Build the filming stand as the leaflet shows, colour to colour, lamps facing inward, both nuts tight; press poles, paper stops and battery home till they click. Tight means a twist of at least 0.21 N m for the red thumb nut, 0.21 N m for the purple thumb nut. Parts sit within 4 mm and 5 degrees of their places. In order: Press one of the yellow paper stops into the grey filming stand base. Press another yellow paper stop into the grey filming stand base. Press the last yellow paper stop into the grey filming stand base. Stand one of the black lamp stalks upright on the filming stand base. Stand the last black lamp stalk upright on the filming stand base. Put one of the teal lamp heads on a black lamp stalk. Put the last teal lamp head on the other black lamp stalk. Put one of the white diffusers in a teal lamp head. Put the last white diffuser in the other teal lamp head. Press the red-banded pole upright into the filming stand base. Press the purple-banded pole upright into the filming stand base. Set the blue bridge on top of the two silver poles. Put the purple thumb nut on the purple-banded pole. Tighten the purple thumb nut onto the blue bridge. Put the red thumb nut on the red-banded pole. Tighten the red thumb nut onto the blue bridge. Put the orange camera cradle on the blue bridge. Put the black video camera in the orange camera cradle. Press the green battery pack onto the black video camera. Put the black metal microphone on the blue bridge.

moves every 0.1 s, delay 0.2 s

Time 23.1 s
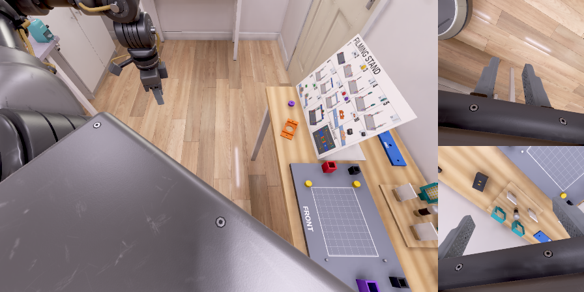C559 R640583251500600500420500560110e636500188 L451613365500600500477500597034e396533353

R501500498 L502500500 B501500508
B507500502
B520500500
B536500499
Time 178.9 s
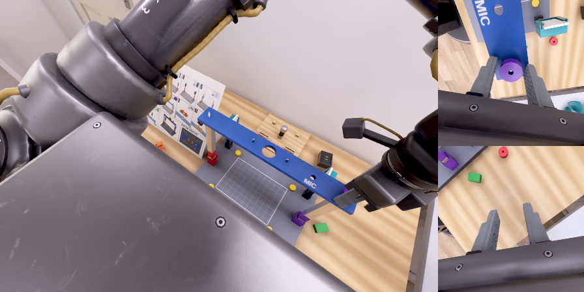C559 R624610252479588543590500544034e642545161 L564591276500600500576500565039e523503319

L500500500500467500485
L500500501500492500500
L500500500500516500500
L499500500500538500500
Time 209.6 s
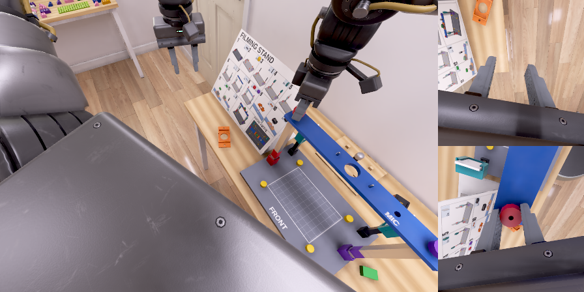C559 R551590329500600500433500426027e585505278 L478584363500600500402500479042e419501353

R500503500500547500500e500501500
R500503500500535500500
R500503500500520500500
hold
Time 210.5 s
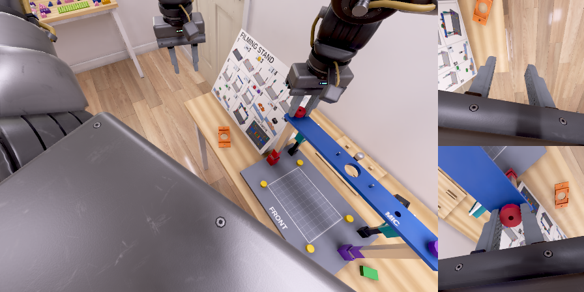C559 R551590328500600500400500497027e585506278 L478583363500600500402500479042e419501352

hold
R500501500500489500512
R500502500500476500500
R500503500500461500500
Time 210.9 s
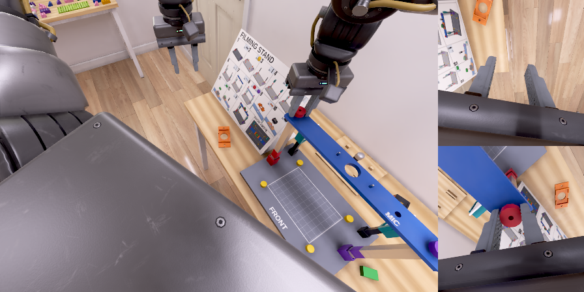C559 R551590328500600500400500497027e585506278 L478583363500600500402500479042e419501352

R500502500500450500500e494489496
R501500500500444500500
R500499500500442500500
R500499500500442500500
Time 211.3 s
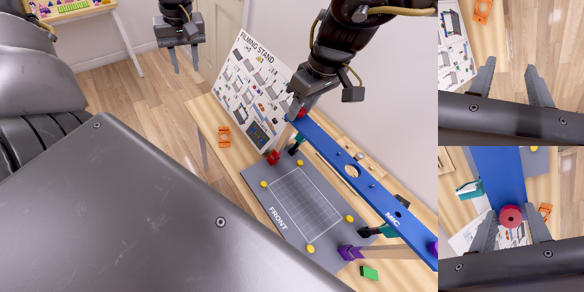C559 R551591328500600500424500434039e583502277 L478584363500600500402500479042e419501352

R500499500500442500500e490486494
R500499500500443500500
R500500499500443500500
R500500499500443500500e490488495
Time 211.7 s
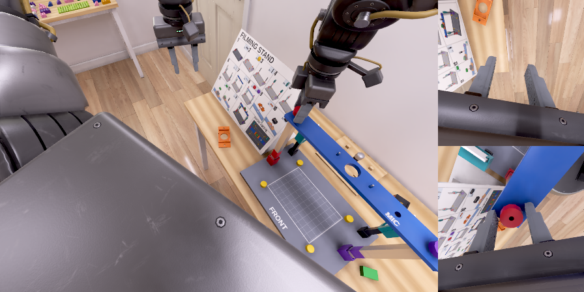C559 R551591328500600500485500401039e580499276 L478584363500600500402500479042e419501352

R501500500500442500500
R500499500500442500500e495494497
R500499500500443501500e501500499
R500500500500443501500e504502500
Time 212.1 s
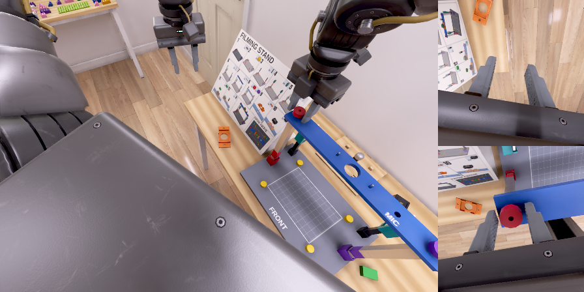C559 R551591328501600500561499421039e576494274 L478584363500600500402500479042e419501352

R501500500500443500500
R500500499500443500500e500500500
R500499499500442500500e502501500
R500499500500442500500e502501500
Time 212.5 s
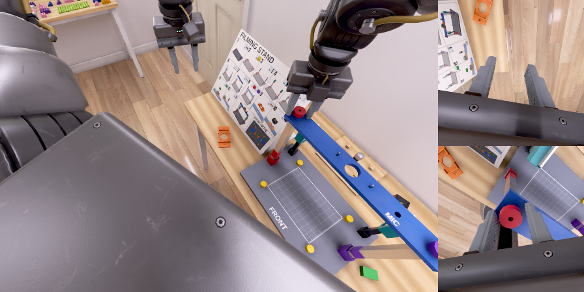C559 R551591328500600500600500499039e575493273 L478584363500600500402500479042e419501352

R500500500500443500500e500500500
R500500500500443500500e501501500
R500500500500442500500
R500500500500443500500e500499499
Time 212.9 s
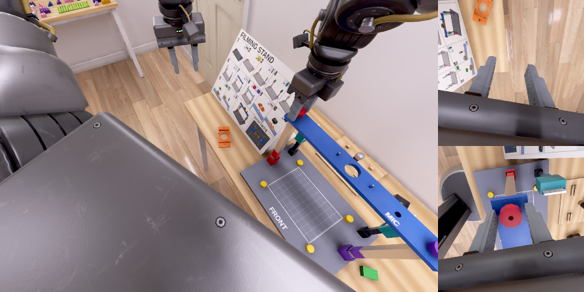C559 R551591328500600500570500572039e576494274 L478584363500600500402500479042e419501352

R500499499500443500500
R500499500500442501500e502500500
R501499500500444500500e503502501
R500500500500453500500
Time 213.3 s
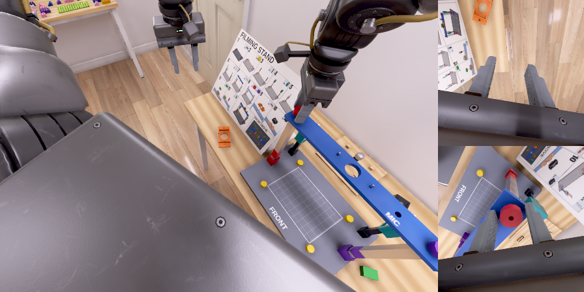C559 R551590328500600500507500600039e575493273 L478583363500600500402500479042e419501352

R500500500500468500485
R500500499500493500500
R500500499500517500500
R500500500500538500500
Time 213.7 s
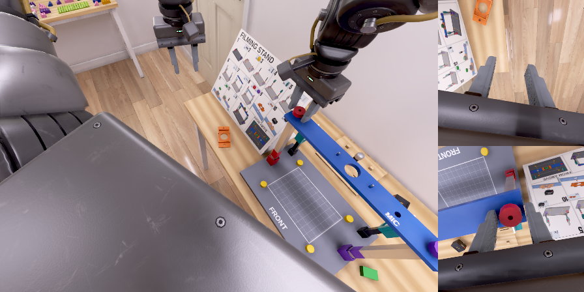C559 R551590328500600500452500588037e575493273 L478584363500600500402500479042e419501352

R500500500500551500500
R500500500500557500494
R500500500500558500500
R500500500500558500500
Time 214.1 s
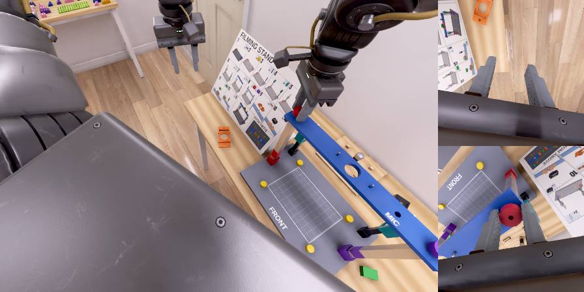C559 R551590328500600500505500600029e578495274 L478584363500600500402500479042e419501352

R500500500500556500500
R500500500500543500500
R500500500500529500500
R500500500500521500500
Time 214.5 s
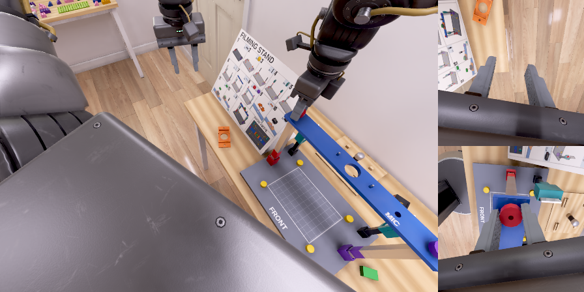C559 R551590328500600500574500567029e582500276 L478584363500600500402500479042e419501352

R500500500500519500500
R500500500500519500500
R500500500500522500500
R500500500500535500500
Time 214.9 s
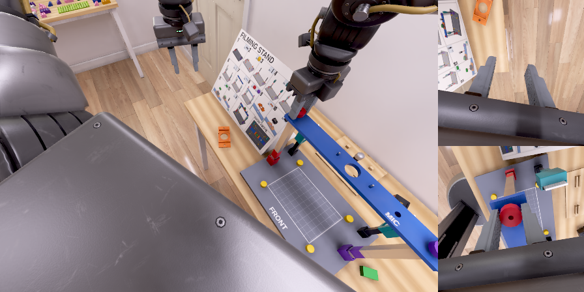C559 R551590328500600500591500541029e584503277 L478584363500600500402500479042e419501352

R500500500500548500500e503505502
R500500500500556500500e502503501
R500500500500558500500e501501500
R500500500500558500500e501502500
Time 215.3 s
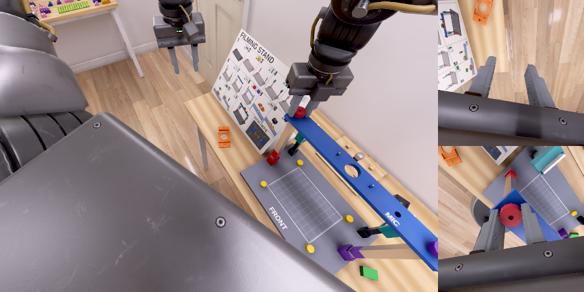C559 R551591328500600500599500489029e585505278 L478584363500600500402500479042e419501352

R500500500500558500500e500499499
R500500500500558500500e500499499
R500500500500559500500e500498499
R500501500500558500500e501501500
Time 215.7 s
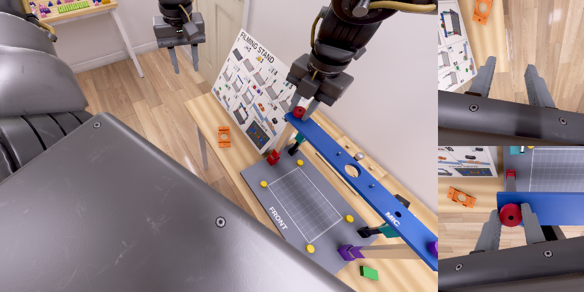C559 R551590328500600500560500420029e585505278 L478583363500600500402500479042e419501352

R500501500500558500500e501501500
R500501500500558500500e500500500
R500501500500559500500e500500500
R500501500500558500500e500500500
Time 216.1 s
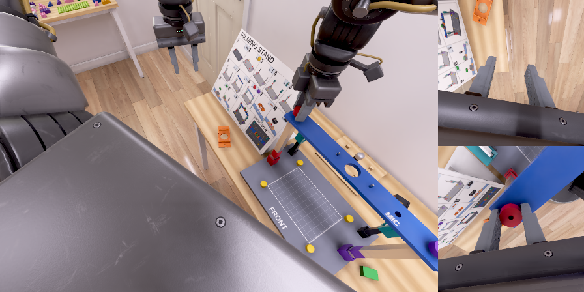C559 R551590328500600500483500401029e585505278 L478583363500600500402500479042e419501352

R500501500500558500500e501503501
R500501500500559500500e500500500
R500501500500557500500
R500501500500547500500
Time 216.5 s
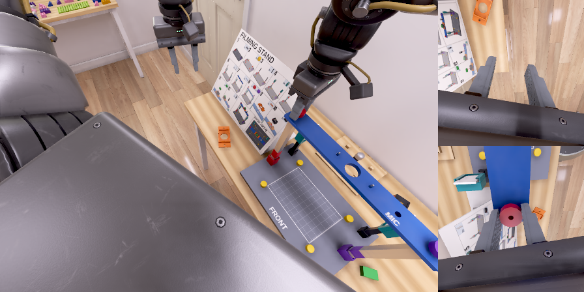C559 R551590328500600500411500454029e585505278 L478583363500600500402500479042e419501352

R500501500500535500500e503506502
R500501500500519500500
hold
hold
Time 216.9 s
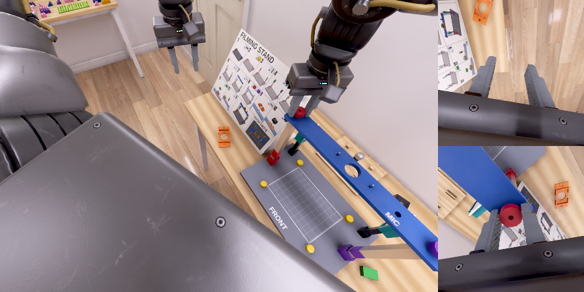C559 R551590328500600500400500503029e586507279 L478583363500600500402500479042e419501352

hold
R500501500500489500510
R500501500500475500500
R500500500500459500500
